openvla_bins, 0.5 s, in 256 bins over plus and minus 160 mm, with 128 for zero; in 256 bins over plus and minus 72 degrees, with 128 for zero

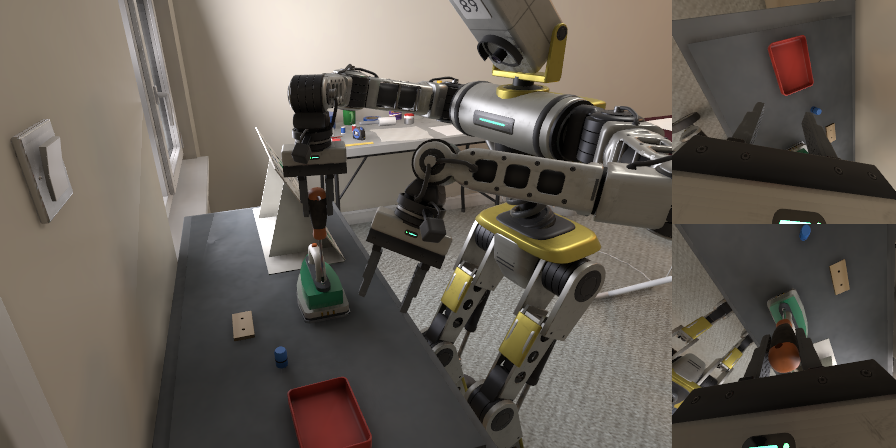R -34 -29 825, 5 90 44, -100 7 -3, 33. L 73 106 659, -33 92 24, -93 -36 9, 54. Base. Camera 574, -4 -90 -43

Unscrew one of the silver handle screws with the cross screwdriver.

130 128 129 124 44 88 1 128 128 128 128 128 128 125 128 128 128
